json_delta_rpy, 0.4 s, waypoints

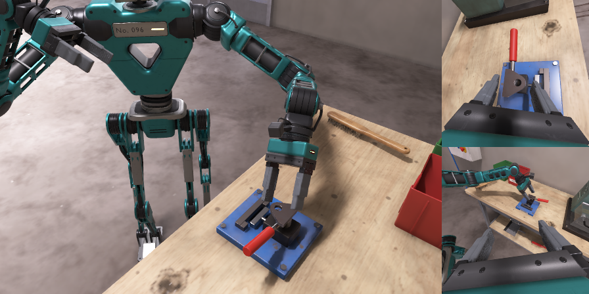R 373 -60 311, 29 80 -52, 95 -16 27, 94. L 627 323 102, 64 -26 -73, -69 -62 -38, 66. Camera 1088 166 623, -78 5 -63, 7 100 -1

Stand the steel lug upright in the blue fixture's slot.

{"right": {"position": {"x": 0.0, "y": 0.1, "z": 0.0}}, "left": {"position": {"x": -27.5, "y": 9.3, "z": 0.3}, "rotation": {"roll": 21.7, "pitch": -18.0, "yaw": -7.1}}}
